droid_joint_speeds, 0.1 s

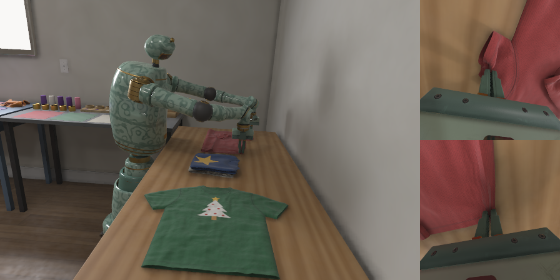R joints 89 17 -88 68 110 -100 -8, 596 -102 15, 1 0 -100, 100 -2 1, 6. L joints 86 18 -77 44 106 -102 -33, 663 212 17, 1 -2 -100, -100 0 -1, 3. Torso joints 251. Base. Camera 487 -1478 501, -4 95 -30, 100 6 5

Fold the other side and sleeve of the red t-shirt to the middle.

[0.02, 0.15, -0.01, 0.38, -0.21, 0.14, 0.18, 0.94, 0.04, 0.32, 0.01, 0.68, -0.02, -0.02, 0.35, 0.99, 0.001, 0.000, 0.000, 0.00]
